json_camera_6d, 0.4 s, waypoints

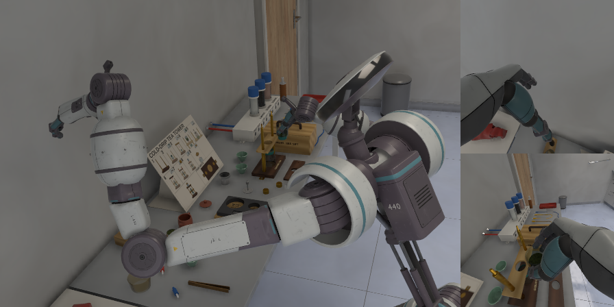R 242 -120 2231, -49 58 65, 47 -45 76, 49, tips 22 19 154, 34 88 155, 9 89 154. L -447 -84 1484, -6 39 92, 98 -17 14, 119, tips 21 14 152, 30 -130 154, 6 -130 154. Base. Camera 1189, -8 -88 -47
{"right": {"position": [0.242, -0.120, 2.231], "rotation": [-0.738, -0.673, 0.050, 0.465, -0.453, 0.760], "gripper": 0.049, "thumb": [0.022, 0.019, 0.154], "index": [0.034, 0.088, 0.155], "middle": [0.009, 0.089, 0.154]}, "left": {"position": [-0.447, -0.084, 1.484], "rotation": [-0.209, -0.903, 0.374, 0.976, -0.168, 0.141], "gripper": 0.119, "thumb": [0.021, 0.014, 0.152], "index": [0.030, -0.130, 0.154], "middle": [0.006, -0.130, 0.154]}, "base": [0.000, 0.000, 0.000]}

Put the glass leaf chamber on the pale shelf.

{"right": {"position": [0.245, -0.110, 2.234], "rotation": [-0.740, -0.671, 0.050, 0.462, -0.453, 0.763], "gripper": 0.034, "thumb": [0.023, 0.038, 0.151], "index": [0.033, 0.078, 0.153], "middle": [0.008, 0.081, 0.152]}, "left": {"position": [-0.448, -0.084, 1.484], "rotation": [-0.210, -0.903, 0.375, 0.976, -0.168, 0.142], "gripper": 0.119, "thumb": [0.021, 0.013, 0.152], "index": [0.030, -0.130, 0.154], "middle": [0.006, -0.130, 0.154]}, "base": [0.000, 0.000, 0.000]}
